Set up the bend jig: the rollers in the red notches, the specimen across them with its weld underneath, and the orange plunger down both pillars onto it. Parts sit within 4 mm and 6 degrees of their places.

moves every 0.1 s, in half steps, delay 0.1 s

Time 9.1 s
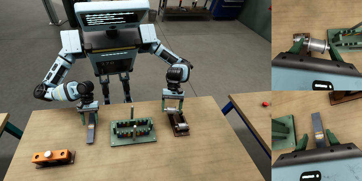C549 R439686341508580440401500487062e364669386 L554663351498580440402510516082e594657442

L410452463506534490500
L409454465506534490500
L408456466504534489500
L409458469506534490500
L408462471506534490500
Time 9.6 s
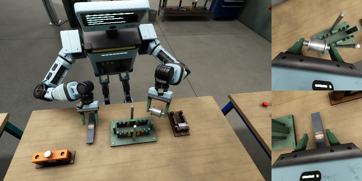C549 R439686341507580440401500487062e364669386 L529652341489584447414518547082e580648420

L406468474506534490500
L404472478506534490500
L402476481508536491500
L405482483508534491500
L418496489506532490500
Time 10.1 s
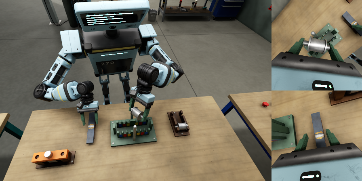C549 R439686341508580440401500487062e364669386 L503645334481589459436520574082e561637405

L435512492507532488500
L454528496510532487500
L467544501511530486500
L484562507510528483500
L497574510512528479500
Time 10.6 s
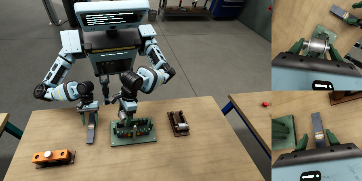C549 R439686341508580440401500487062e364669386 L489653333483595473463520591082e547633399

L503578511512526479500
L504574512510524483500
L504554509507518488500
L503532507505512491500
L502512504
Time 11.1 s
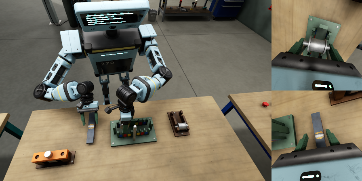C549 R439686341508580440401500487062e364669386 L489671335493598484485515598082e543639399

hold
L500494500
hold
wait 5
L498502503501500498500
L498508508
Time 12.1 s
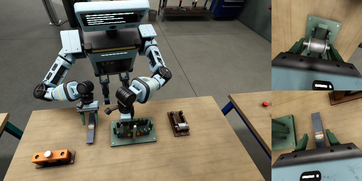C549 R439686341508580440401500487062e364669386 L490673335494599485487514598082e543639399

L499510506
L501508503
L502508501
L501508503
L500504504
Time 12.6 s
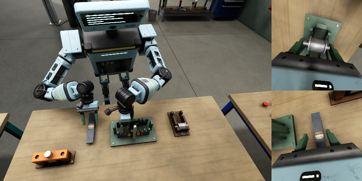C549 R439686341508580440401500487062e364669386 L489676336495599485487514598082e543641399

L498502508
L499504506
L501506503503500499500
L501512503511502502500
L499514502517502503500
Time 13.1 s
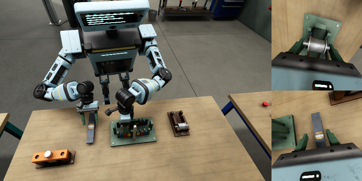C549 R439686341508580440401500487062e364669386 L489678337495599486487514598082e544642399

L498518499520500502500
L498520499515500502500
L500518500509500501500
L500516500
L500510500500500500500
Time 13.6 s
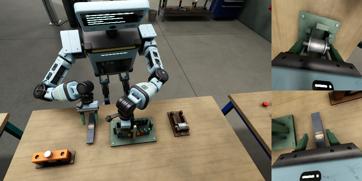C549 R439686342508580440401500487062e364669386 L489684337493600499487500599082e538643398

L500504500
hold
hold
L499500502500500500512
hold
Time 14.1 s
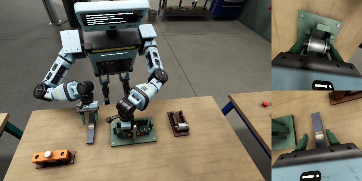C549 R439686341508580440401500487062e364669386 L489686337493600499487500599082e538644398

hold
hold
L500500500
L500494500
L500484500
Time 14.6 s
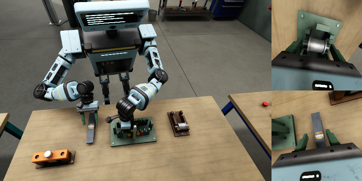C549 R439686342508580440401500487062e364669386 L489685337493600499487500599094e538644398

L500470500
L500458500e497488498
L501444505499498502500e505482499
L505438515496494502500e525470501
L514434532493486503500e556456508
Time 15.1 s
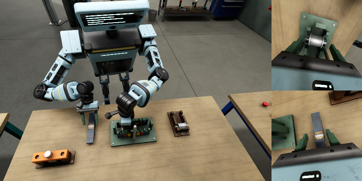C549 R439686342508580440401500487062e364670386 L489675338493600498486501599094e539640398

L521436547491480507506e578460518
L528438563489474510500e592462529
L531436572488470512500e592466534
L535442574490468513500
L537446571488468512500
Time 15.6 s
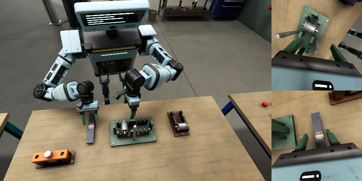C549 R439686342508580441401500487062e364669386 L496657353487598486464508593100e559630403

L548452559488466512500
L560464548489466510500
L575478535489466510500
L583490524490466508500
L595500512490466508500
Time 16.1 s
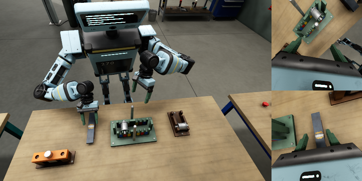C549 R439686342508580440401500487062e364670386 L512648366484594470436513576100e579629416

L603508503490466508500
L607514501490466508500
L606514498491466507500
L605514495491464507500
L602518493489464507500
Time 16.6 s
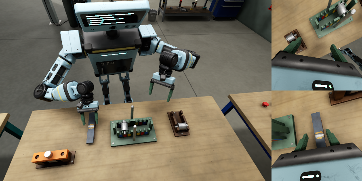C549 R439686342508580440401500487062e364670386 L540650366489590458414513550100e595634436

L596528487488466509500
L587536480488468509500
L574546470486468508500
L563556461486468508500
L555566451485468510500
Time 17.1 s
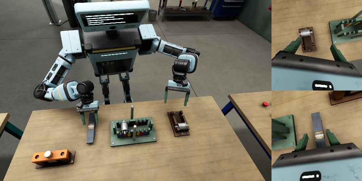C549 R439685342508580440401500487062e364670386 L564660361497584445402509520100e603639452

L549572445482468510500
L542572446483470509500
L535568449483472509500
L526550460487478506500
L517532475491486504500
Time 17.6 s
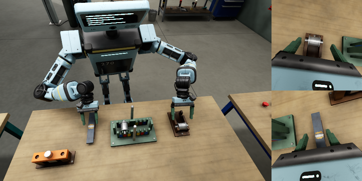C549 R439686342508580440401500487062e364670386 L576678347507575434400501491100e601648454

L507514488
hold
hold
hold
L498504499
L499512497
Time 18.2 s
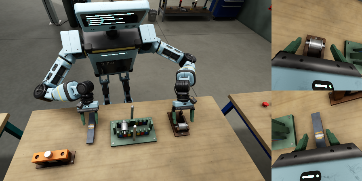C549 R439685342508580440401500487062e364670386 L577681345509573432401500487100e601651453

L500524493
L502534489
L500542488
L500542488
L501530491
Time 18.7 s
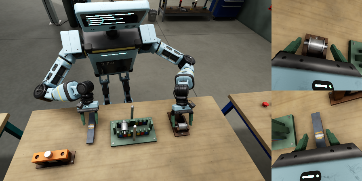C549 R439686342508580440401500487062e364670386 L577689342509573432401500487100e599654452

L501518494500498500460
L499510497500498500460
L501506498500500500460
L500502500500500500460
L500502500500500500490
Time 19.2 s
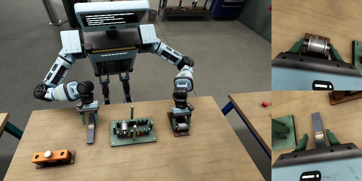C549 R439685342508580440401500487062e364670386 L577693341509573432401500487082e598656451

L500502500500500500490
L500502500500500500490
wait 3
L500492500
L500482500
L501460498
L498438499
L496426500498504499500e506468494
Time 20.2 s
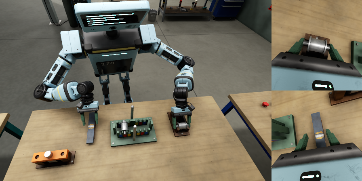C549 R439686341508580440401500487062e364670386 L578690341509574433401500486082e598655451

L488424500498508499500e505468491
L476434497498514499500e503476490
L464454497499522497500e500484488
L454462496499530497500
L446472496499534497500
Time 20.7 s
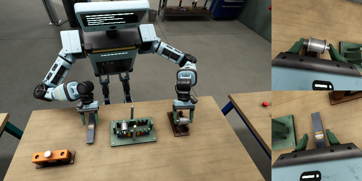C549 R439686342508580440401500487062e364670386 L573673341503573432400501497082e599649448

L442478496499536497500
L442476496498538496500
L441476497498538496500
L441478497499538495500
L444476497499538495500
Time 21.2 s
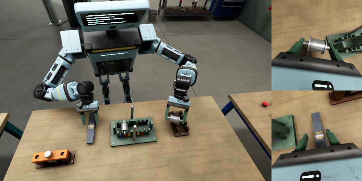C549 R439686341508580440401500487062e364669386 L557667340482573434405505531082e598647444

L443478498499538497500
L444476499499536497500
L444476499499536497500
L444482499499538497500
L444488499499538495500
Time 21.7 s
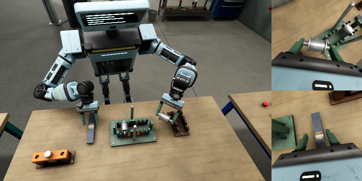C549 R439686341508580440401500487062e364669386 L542662339464574443422508562082e594646436

L446496500499536495500
L449504500499536497500
L451512501499538497500
L452520502498538496500
L454528503498536496500
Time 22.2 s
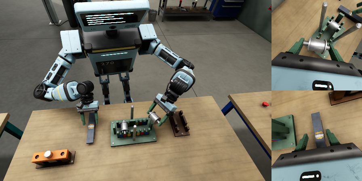C549 R439686341508580440401500487062e364669386 L528662339449575459449511585082e587647427

L455532501499536497500
L457532502500536496500
L460530501500532496500
L471520501499524497500
L483510501498516499500
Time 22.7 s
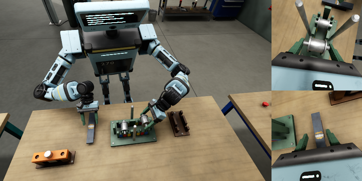C549 R439686341508580440401500487062e364669386 L515671339441578477480513597082e579650419

L493504503
hold
hold
hold
R498504499 L500496500
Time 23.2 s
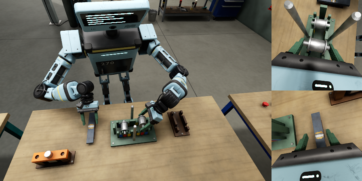C549 R439686341508580440401500487062e364669386 L513673339440578481487514598082e577651418

R498512496e491490499 L498496499
R498522492e488484497 L498500499
R497528489e489492503 L500504500
R498536487e493504508 L500506500
R498538487 L501506503
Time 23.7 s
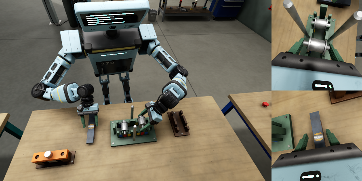C549 R438691339507580440401500488062e362668386 L513674339440578481487514598082e576651418

R497528489498502499500 L499506506
R499516495498502499460 L500502507
R499510497500500500460 L501504505502500501500
R500504500500500500460 L501508503
R500502500500500500462 L500512500511500502500
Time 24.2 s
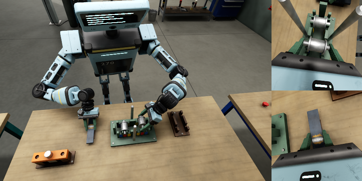C549 R438696337507580440401500488038e361670388 L513676340440578481487514598082e577652419

L499516497518500501500
L499518497518500501500
L499520497512500503500
L501518498508500502500
L500516500
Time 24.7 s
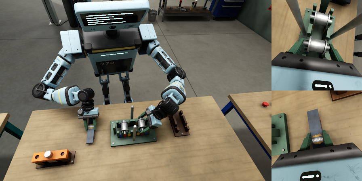C549 R438696337507580440401500488038e361670388 L513682339439579491487501599082e573653416

L500510500
L502504501
L502500501
hold
hold
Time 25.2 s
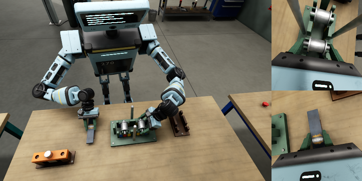C549 R438696337507580440401500488038e361670388 L513685339439579492487500599082e572654416

hold
R500498500 L500498500500500500512
R500492500
R500482500 L500494500
R500470500 L500488500
R496462500 L499472502
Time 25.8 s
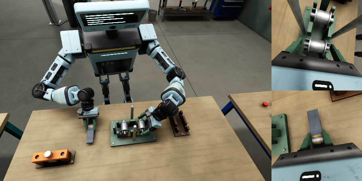C549 R438695337507580440401500488038e361669388 L513683339439579492487500599094e572654415

R488460500499500495500 L501460503
R478462498499502490500 L502448501502498501500
R468468495500502484500 L499442502502496504500
R460472493499502478500 L498446503507490509500
R457472493499504474500 L500454504510484511468
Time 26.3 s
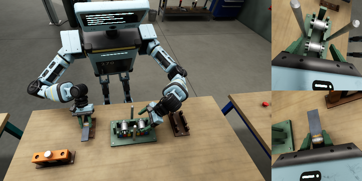C549 R432686336514579440401510489038e355665389 L513671339437577492484498599094e573649414

R473468495500504472500 L500460507515480514500
R491462495501504470500 L499462509518476517500
R512456496505504468500 L499466509517474519500e521494515
R530448497508502467500 L500466507517474519500e522498518
R549440499508502467500e516498481 L500464507518474520500
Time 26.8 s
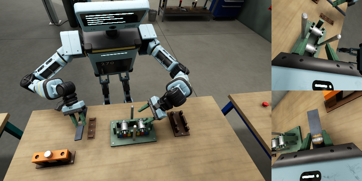C549 R429677335533573441407537493038e344660397 L512660341429569488465481592062e577647417

R563436500509502466500e531504472 L500466507519474518500
R570432500508502463500e540510468 L500464507518474517500
R571434503509500466500e546514467 L500470507518474517500
R571430503509500466500e548512466 L498466508517474519500
R572430501510502464500e553512466 L498466508518474520500
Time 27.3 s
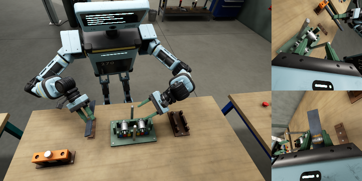C549 R447659335555563446424565498038e352662390 L512651343421559480450458576062e581647421

R570432500510502464500e553512469 L496470507518474520500
R572430501508502463500e557512471 L492470505517472519500
R569430502510502464500 L489472507517474519500
R569430502510502464500 L487472506517474519500
R567430501509502466500 L487474506517474519500
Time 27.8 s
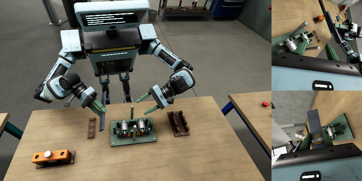C549 R466641334573547450449586507038e368665381 L510643345418548469443438554062e586647426

R569434502510500464500 L485476505518474517500
R563438500508500463500 L487476506519474518500
R557448499508502463500 L487472506518474520500
R548464498508502463500 L487474506517474519500
R540478499510502464500 L485474505517472519500
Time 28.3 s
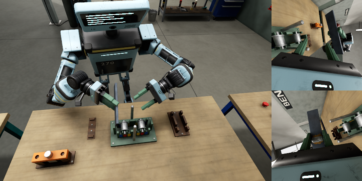C549 R483626334584524452480597514038e386669377 L507636346419540456446421528062e589646429

R530494497510502464500e530546525 L486474503517472519500
R523504497507502465500e524552533 L488474504517474519500
R516514496506502466500e522558541 L489476507519474518500
R512518496508504467500e522556541 L489476507519474518500
R507514497505502475500e516540533 L490476506517474519500
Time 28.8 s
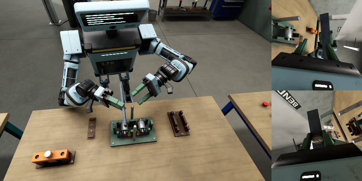C549 R491627332587500451512597522038e395681384 L503629348426534443457410501062e591642432

R504508500504500486500e511524521 L488476504517474519500
R502500501502500492500e506510510 L488476504517474519500
L490480506516476516500
L492484505513482513500
L496490502509488508500
